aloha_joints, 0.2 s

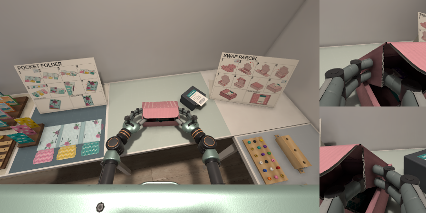R joints -15 -4 93 90 -28 -2, 521 -106 896, 87 47 -15, 46 -88 -12, 0, tips 0 -8 146, 12 7 146, -12 9 146. L joints -16 -6 94 88 -27 -3, 519 97 900, 88 -45 -15, -43 -89 11, 0, tips 0 9 146, 12 -8 146, -12 -9 147. Torso joints 796. Base. Head 0 56. Camera 121 0 1546, 56 0 -83, 0 -100 0
[-0.283, -0.111, 1.643, 1.541, -0.472, -0.059, 0.00, 0.000, 0.009, 0.146, 0.012, -0.008, 0.146, -0.012, -0.009, 0.147, -0.261, -0.065, 1.620, 1.574, -0.496, -0.043, 0.00, 0.000, -0.008, 0.146, 0.012, 0.007, 0.146, -0.012, 0.009, 0.146, 0.796, 0.000, 0.000, 0.000, 0.001, 0.979]

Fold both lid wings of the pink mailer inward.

[-0.273, -0.104, 1.627, 1.540, -0.486, -0.053, 0.00, 0.000, 0.008, 0.146, 0.012, -0.007, 0.146, -0.012, -0.008, 0.147, -0.252, -0.061, 1.610, 1.571, -0.510, -0.038, 0.00, 0.000, 0.008, 0.138, 0.012, -0.005, 0.142, -0.012, -0.003, 0.142, 0.796, 0.000, 0.000, -0.001, 0.001, 0.979]
